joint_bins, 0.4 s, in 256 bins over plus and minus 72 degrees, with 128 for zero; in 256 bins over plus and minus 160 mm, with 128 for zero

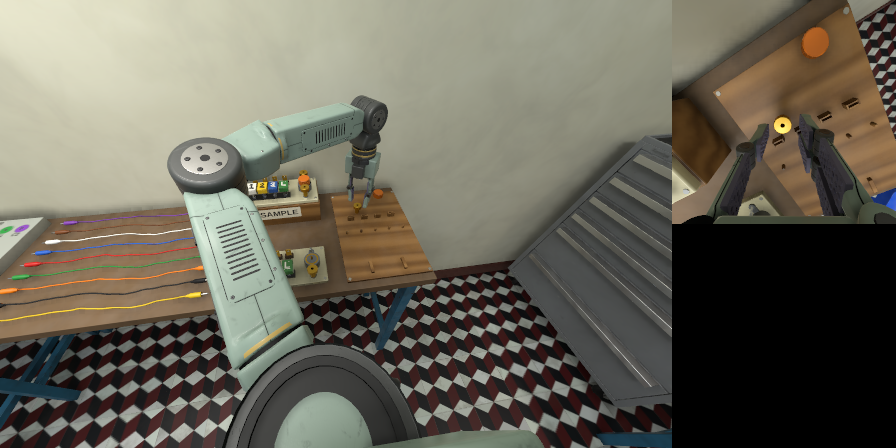R joints -30 107 92 89 73 89 -29, 758 -144 66, 0 1 -100, -48 -88 0, 38. Torso joints 595. Base. Head -7 47. Camera 235 -9 517, 68 -8 -73, -12 -99 0

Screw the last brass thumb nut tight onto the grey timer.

128 126 130 129 130 126 128 80 128 128 128 128 128 128
